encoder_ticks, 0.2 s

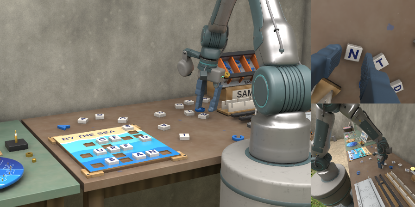R joints 27 28 114 13 32 36, 508 -213 44, 16 5 -99, 95 27 17, 37. Torso joints 96. Base. Camera -692 1090 528, 71 -65 -26, -67 -74 0
2359,2369,3340,2199,2408,2454,37,96,0,0,2048

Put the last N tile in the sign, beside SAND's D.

2359,2384,3340,2204,2393,2454,37,96,0,0,2048
